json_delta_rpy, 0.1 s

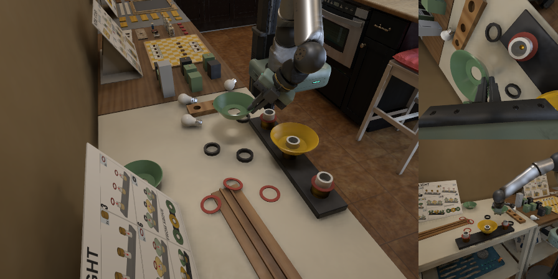R 422 -333 943, -37 -47 -80, 52 61 -59, 4. Base. Camera 1055 -657 1424, -73 21 -65, 30 95 -3

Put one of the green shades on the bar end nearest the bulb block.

{"arm": {"position": {"x": 4.5, "y": 27.4, "z": 3.5}, "rotation": {"roll": 0.0, "pitch": -0.1, "yaw": 0.1}, "grip": 0.00}}
